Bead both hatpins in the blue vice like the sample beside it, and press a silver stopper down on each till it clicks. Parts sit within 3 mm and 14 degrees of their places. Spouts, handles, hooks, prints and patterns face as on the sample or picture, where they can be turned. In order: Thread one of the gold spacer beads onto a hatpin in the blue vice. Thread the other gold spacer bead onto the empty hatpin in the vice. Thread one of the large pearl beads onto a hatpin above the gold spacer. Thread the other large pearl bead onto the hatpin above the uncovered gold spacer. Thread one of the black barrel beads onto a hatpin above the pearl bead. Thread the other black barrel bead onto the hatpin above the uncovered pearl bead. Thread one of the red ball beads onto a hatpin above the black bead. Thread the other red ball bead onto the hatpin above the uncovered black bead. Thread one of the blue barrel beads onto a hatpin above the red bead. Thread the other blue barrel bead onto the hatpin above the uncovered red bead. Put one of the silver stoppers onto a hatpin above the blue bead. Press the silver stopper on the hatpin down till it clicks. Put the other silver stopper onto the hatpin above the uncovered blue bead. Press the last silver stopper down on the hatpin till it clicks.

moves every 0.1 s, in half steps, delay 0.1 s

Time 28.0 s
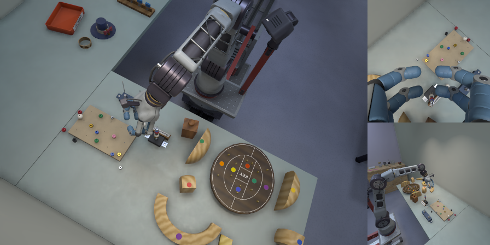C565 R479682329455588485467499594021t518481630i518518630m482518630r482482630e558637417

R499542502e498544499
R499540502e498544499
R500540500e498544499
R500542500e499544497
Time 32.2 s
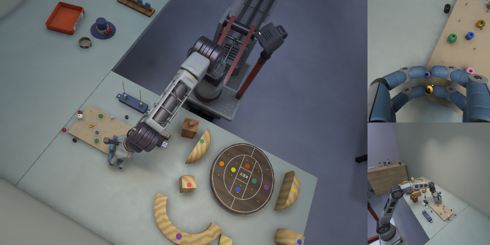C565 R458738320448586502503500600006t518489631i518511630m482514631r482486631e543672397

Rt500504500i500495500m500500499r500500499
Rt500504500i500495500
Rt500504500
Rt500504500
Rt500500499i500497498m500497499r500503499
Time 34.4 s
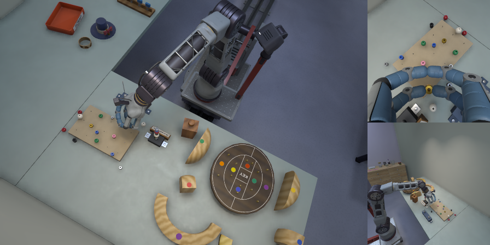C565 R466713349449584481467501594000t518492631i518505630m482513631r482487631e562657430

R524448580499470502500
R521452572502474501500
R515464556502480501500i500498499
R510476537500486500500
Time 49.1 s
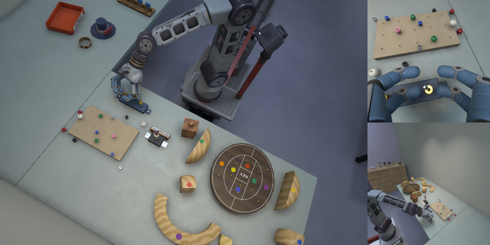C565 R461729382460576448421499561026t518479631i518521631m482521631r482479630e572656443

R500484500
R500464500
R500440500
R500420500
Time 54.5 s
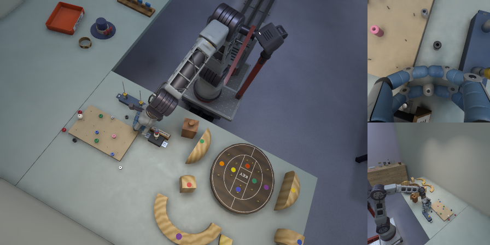C565 R480741356460591507517500599000t518493631i518506632m482516631r482482631e560659424

R500484500i500495497
R501468498500492500500t500501498i500494497m500496498r500505498
R499454497500484500500m500496499
R499436497499476502500
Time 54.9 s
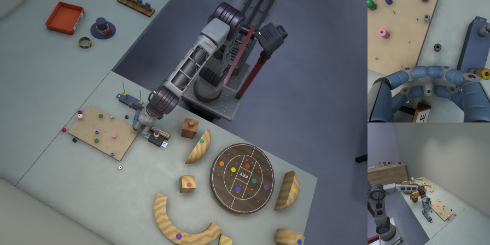C565 R480736356460591505513500599000t518492630i518504631m482516630r482484630e560658425

R500420496499468502500m500496499
R499414497499466502500
R497414501499466502500
R493418506499466502500
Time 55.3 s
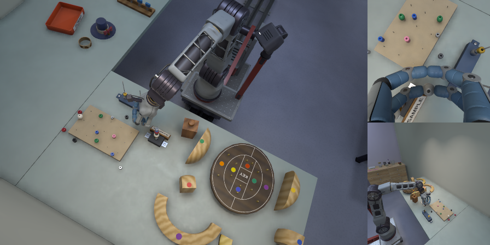C565 R480719355458591496490500600000t518492631i518504631m482515631r482484631e564657431

R491422511499464502500t500502499i500497498
R486434522499464502500
R482444531499466502500
R476460540499466502500t500501499
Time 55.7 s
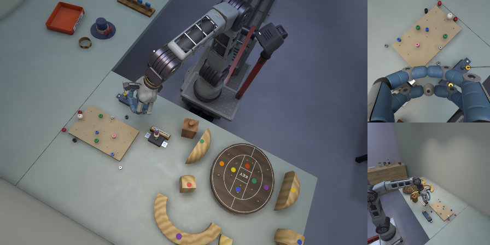C565 R478703358460590484464500593000t518492631i518504631m482515631r482484631e567656436

R471474546499466502500
R472488545499472502500
R479496534499480502500
R489500521502488501500
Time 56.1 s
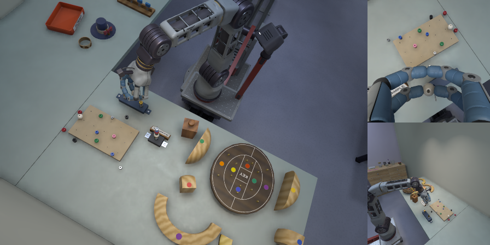C565 R472699367463590475444500583000t518491630i518504631m482515631r482484631e569656440

hold
hold
hold
R508502506
R518504514i500498498
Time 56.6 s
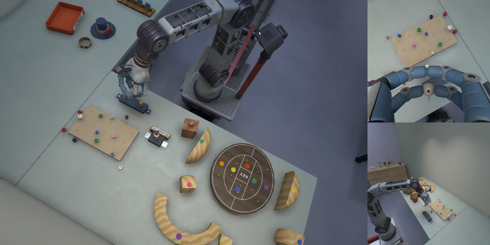C565 R471699369464590475441499581000t518491630i518504631m482515631r482484631e569656440

R524506519
R525508517
R519510512
R510514507
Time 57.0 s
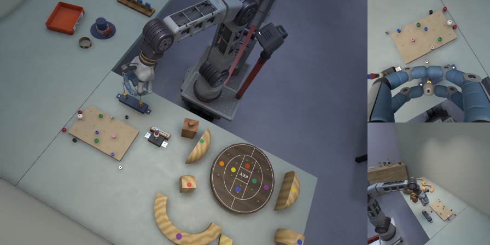C565 R476700373464590474441499581000t518492630i518505630m482515631r482484631e574656444

R503516503t500501499
R500518500
R500520500
R500524500
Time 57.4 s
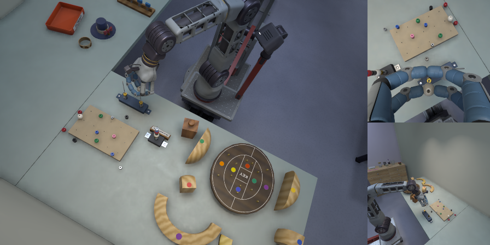C565 R477703374464590475441499581000t518492630i518505630m482515631r482484631e575656445

R500528500499500502500
R498534499
R500546500497500503500
R500560500
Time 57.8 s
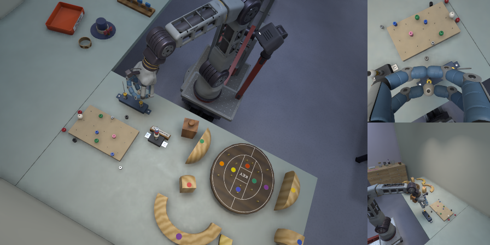C565 R477709373463589474441499581000t518491630i518504630m482515631r482484631e576656445

R502564501498500504500
R502562501498500504500
R502548501497500503500
R500532500
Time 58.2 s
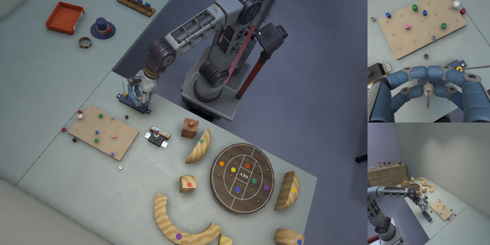C565 R477723373461588473441499581000t518491630i518504630m482515631r482484631e577656446

R500514500
R500504500
hold
hold
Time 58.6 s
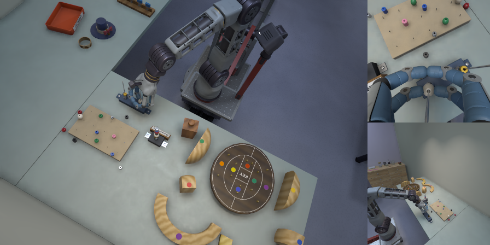C565 R477727373461587472441500581000t518491630i518504630m482515631r482484631e577656446

hold
Rt500497500i500503500m500499499r500502499
Rt500490501i500512501m500504500r500497500
Rt500486502i500518501m500506500r500495500
Rt500489500m500506500r500494500
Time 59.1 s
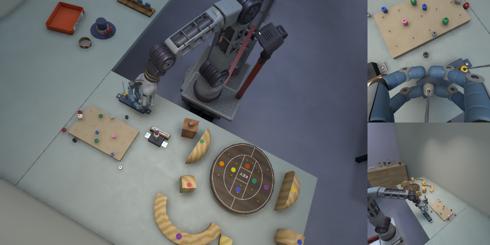C565 R477727373461587472441500581009t518485631i518511630m482517631r482483631e577656446

Ri500509500r500496500
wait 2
Rt500501500
hold
Ri500499500
hold
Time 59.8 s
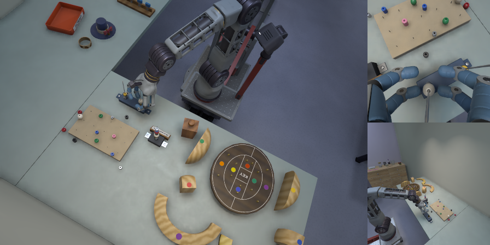C565 R477727373461587472441500581028t518478630i518522631m482522631r482478631e577656446

hold
R500482500
R500462500
R500436500
R496418500
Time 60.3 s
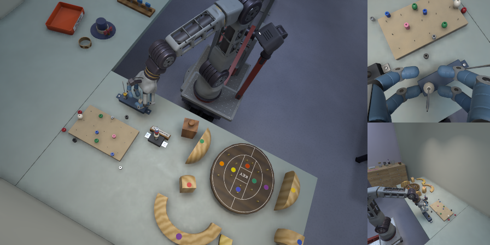C565 R477721373461587472441500581028t518478630i518522631m482522631r482478631e577656446

R484406497500502500500
R468408493500506500500
R441434485500512500500
R414468478500516500500
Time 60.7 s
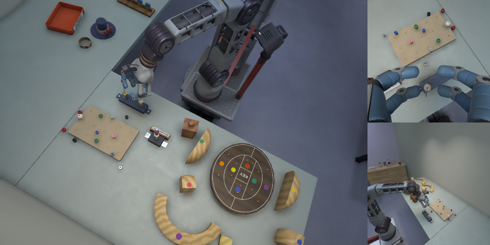C565 R472702373460587473444500583028t518478630i518522631m482522631r482478631e575656445

R402500475503518499500
R402522475500520500500
R404540476500522500500
R407548478500522500500
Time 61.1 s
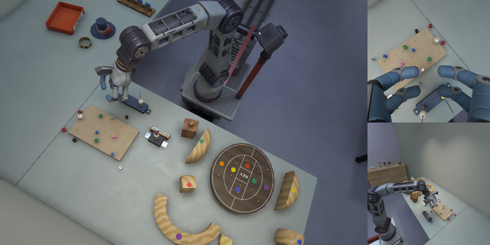C565 R449704367457588480458500591028t518478630i518522631m482522631r482478631e554658431

R412556477500520500500
R415558479499520502500
R417560481501520503500
R417560481500518500500
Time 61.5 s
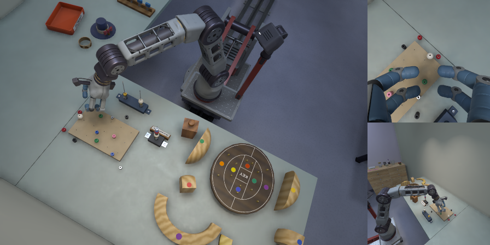C565 R430716363455588487473500596028t518478630i518522631m482522631r482478631e538665421

R421560481500518500500
R429558483500516500500
R451546488499512502500
R473534493
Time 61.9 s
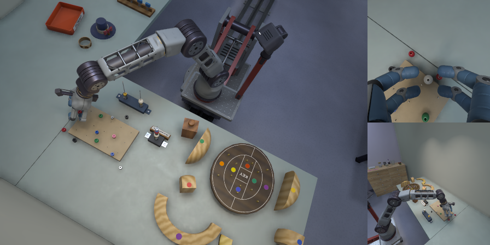C565 R415728360454589492483500599028t518478630i518522631m482522631r482478631e526672414

R490516498502502501500
hold
hold
hold
R501512498497500501500
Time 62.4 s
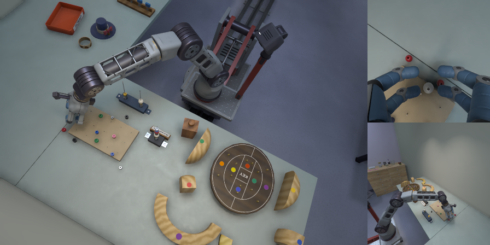C565 R413731359454588494485499599028t518478630i518522631m482522631r482478631e523675412

R501522498
R502524501
R500520500
R500518500
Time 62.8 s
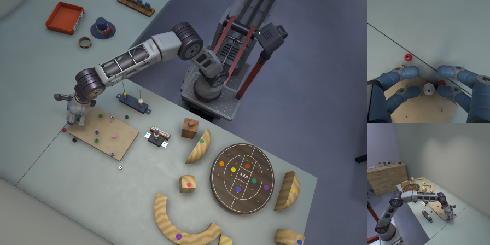C565 R413734359453588493485500599028t518478630i518522631m482522631r482478631e523674413

R500518500t500501500i500498500m500498500r500502500
R500512500t500505500i500495500m500495500r500505500
Ri500495500
Ri500495500m500495500r500505500
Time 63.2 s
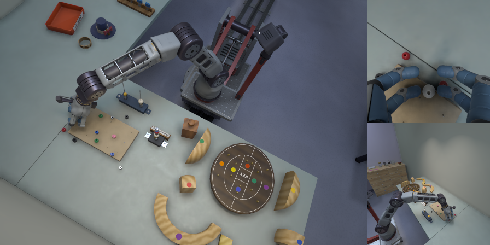C565 R413738359453588493485500599025t518479630i518520631m482520631r482479631e523674413

Rt500502500i500495500m500495500r500505500
Rt500502500i500495500m500498500r500502500
Rt500503501i500495500m500500499r500500499
Rt500504500i500495500m500500499r500500499
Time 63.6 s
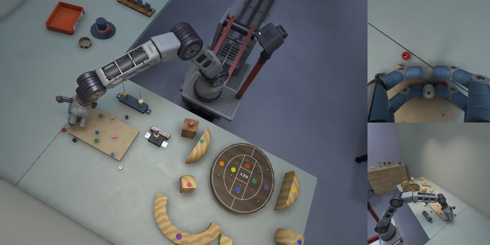C565 R413738359453588493485500599013t518484630i518513631m482517631r482483631e523674413

Rt500504500i500495500
Rt500504500i500495500
Rt500503500i500495500
Rt500503500i500496500
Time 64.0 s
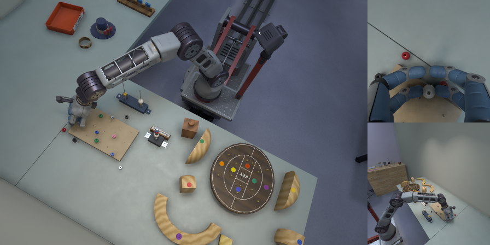C565 R413738359453588493485500599004t518488631i518508631m482517631r482483631e523674412

Rt500503500
Rt500504500
R500498500
R500490500t500504500
R504476502t500500499i500496498m500497499r500502499
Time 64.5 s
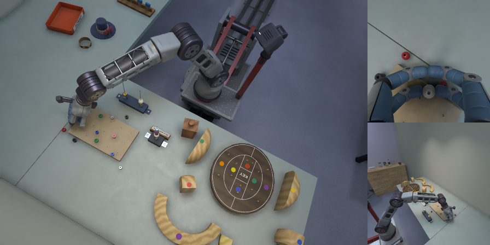C565 R413738359453588493485500599000t518492631i518506632m482517631r482483631e523674413

R514460508500496500500t500500498i500495497m500496498r500504498
R530448515500492500500t500501498i500494497
R551440528501488498500m500496499r500504499
R567436537501482498500
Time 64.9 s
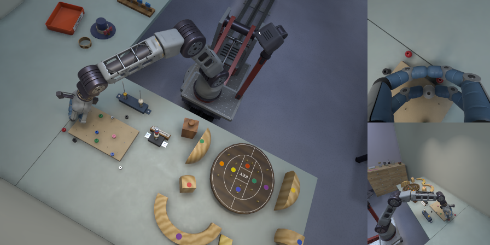C565 R417730361454588491482500598000t518492631i518504631m482516630r482483630e527672415

R573434542501480498500
R575436543501482498500
R578436542501482498500
R576436541501480498500
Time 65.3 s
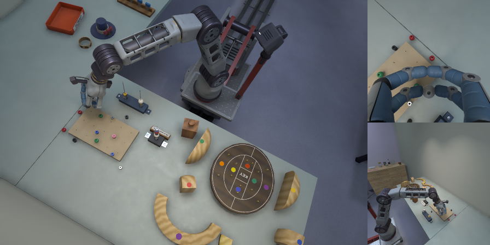C565 R432716369456589486469500595000t518492631i518504631m482516631r482483631e542663425

R572440540502482496500i500497498
R564448534501484498500t500502499
R545460526501488498500
R530474517501492498500
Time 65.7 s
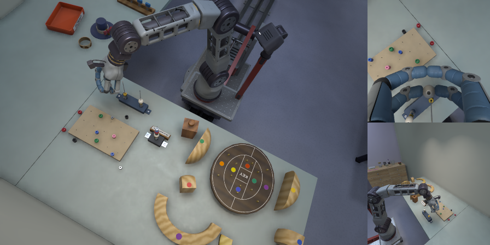C565 R448703377459589480457500590000t518492631i518504631m482516631r482483631e556658434

R514490508
Rt500501499
hold
hold
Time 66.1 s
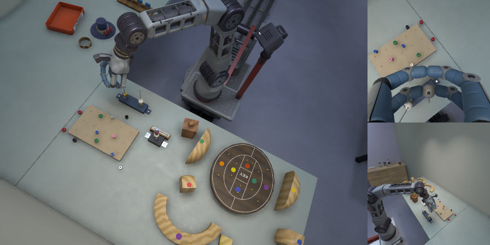C565 R452700380460589479453500588000t518491631i518504631m482516631r482483631e560657437

hold
R509502504i500498498
R520504509
R527504514
R527506514
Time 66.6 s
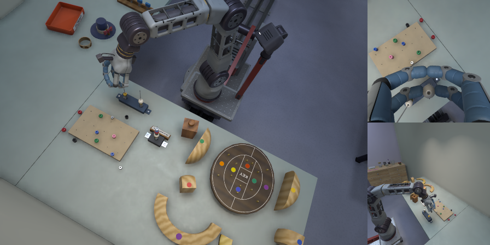C565 R455700381460589479453500588000t518491630i518504630m482516631r482483631e562657438

R519508511t500501499
R511514505
R506516502
R502516501
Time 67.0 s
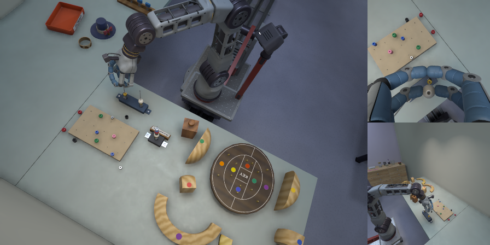C565 R459703383460589479453500588000t518491630i518504630m482516631r482483631e566656440

R500520500
R500524500
R500528500
R500534500498500504500
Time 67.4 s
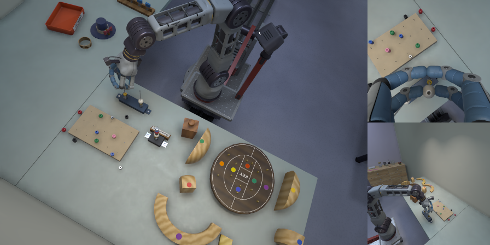C565 R459707383460589479453500588000t518491630i518504630m482516631r482483631e567656440

R500546500497500507500
R502558501495500511500
R502564501493500510500
R502560501493500510500
